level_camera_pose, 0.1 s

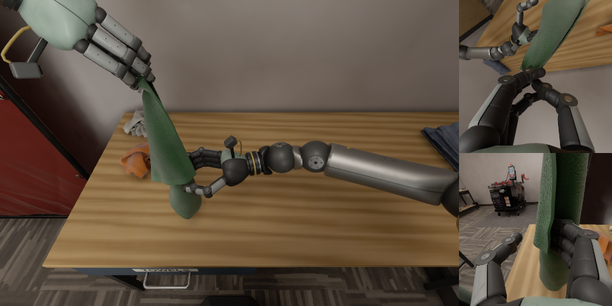R -100 417 287, -98 12 -16, -16 1 99, 45, tips 0 -32 145, 23 30 147, 0 30 147, -23 30 146. L -153 172 332, 55 80 24, -71 30 64, 0, tips 0 2 142, 23 6 142, 0 -15 150, -23 8 141. Base. Head 0 49. Camera 1444, 0 75 66, 100 0 0
R475604322402512484484501599045t500500500i500500500m500500500r500500500 L462543333555580524429530564000t500500500i500500500m500500500r500500500 B500500500 E500500

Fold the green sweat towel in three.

R474604321401512493493501600044 Lt500485491i500501499m500523490 E500501
